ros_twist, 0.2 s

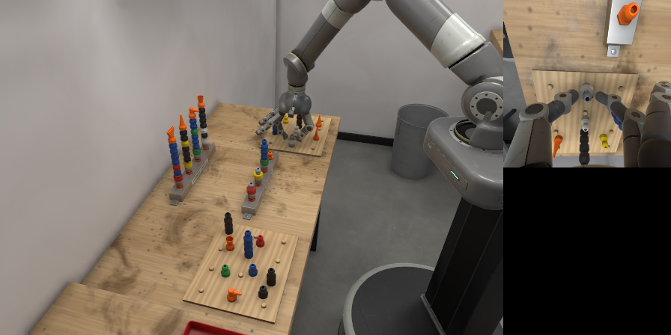R 429 -462 49, 4 -2 -100, 92 -40 4, 29, tips 0 -27 176, 30 118 162, 0 25 178, -30 125 157. Base. Camera 708 776 840, -8 -80 -60, -99 12 -2

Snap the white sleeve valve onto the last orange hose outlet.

twist: {linear: {x: 0.000, y: 0.000, z: 0.000}, angular: {x: 0.00, y: 0.00, z: 0.00}}
gripper: {position: 0.020}
thumb: {thumb_x: 0.000, thumb_y: 0.000, thumb_z: 0.000}
index: {index_x: 0.000, index_y: 0.000, index_z: 0.000}
middle: {middle_x: 0.000, middle_y: 0.000, middle_z: 0.000}
ring: {ring_x: 0.000, ring_y: 0.000, ring_z: 0.000}
cmd_vel: {linear: {x: 0.000, y: 0.000}, angular: {z: 0.00}}
